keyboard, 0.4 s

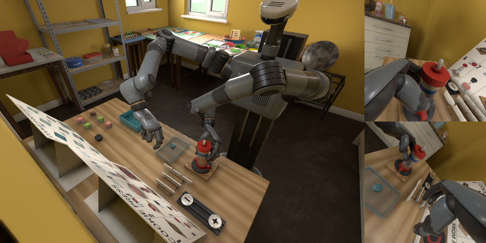R -120 511 517, -14 98 -16, 78 1 -63, 60, tips 17 9 124, 27 85 125, 6 85 124, -13 40 67. L 103 568 495, -50 58 -64, -78 1 62, 36, tips 16 -19 123, 26 -72 125, 6 -73 125, -14 -43 56. Base. Camera 647, 1 62 79, 100 -2 0

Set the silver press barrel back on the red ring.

L> f3 x14
